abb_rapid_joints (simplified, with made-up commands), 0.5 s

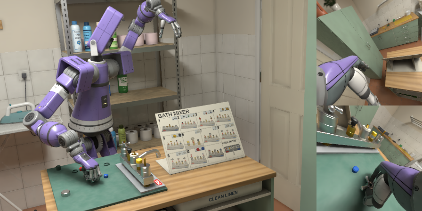R joints -15 48 20 100 57 -50 -9, 342 -461 18, 0 0 -100, 100 3 0, 10, tips 17 28 106, 18 63 108, 6 44 74, -10 40 66. L joints 15 133 35 96 125 -82 28, 348 279 616, 0 0 -100, -100 0 0, 96, tips 15 12 123, 21 -106 124, 4 -106 125, -13 -107 122. Torso joints 528. Base. Camera 1395 -1474 704, -53 81 -24, 84 54 -7
T_ROB_R: MoveAbsJ [-14.7,47.9,20.0,100.4,56.6,-50.4,-9.1], v10, fine, tool0;
T_ROB_R: g_MoveTo 10.1;
T_ROB_R: Set_thumb [17.1,28.1,106.4];
T_ROB_R: Set_index [17.6,62.9,108.3];
T_ROB_R: Set_middle [6.3,43.5,74.3];
T_ROB_R: Set_ring [-9.9,40.1,65.7];
T_ROB_L: MoveAbsJ [15.2,133.3,35.2,95.6,125.2,-82.3,28.0], v10, fine, tool0;
T_ROB_L: g_MoveTo 96.0;
T_ROB_L: Set_thumb [15.0,12.0,123.1];
T_ROB_L: Set_index [21.1,-105.7,124.2];
T_ROB_L: Set_middle [4.0,-106.2,125.3];
T_ROB_L: Set_ring [-12.6,-106.9,121.5];
Set_torso [527.9];
Set_base [0.0,0.0,0.0];

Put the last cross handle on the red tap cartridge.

T_ROB_R: g_MoveTo 0.0;
T_ROB_R: Set_thumb [17.5,33.9,104.3];
T_ROB_R: Set_index [18.9,56.1,105.6];
T_ROB_R: Set_middle [6.3,43.6,70.3];
T_ROB_R: Set_ring [-9.9,40.1,62.7];
Set_base [0.1,0.2,0.0];
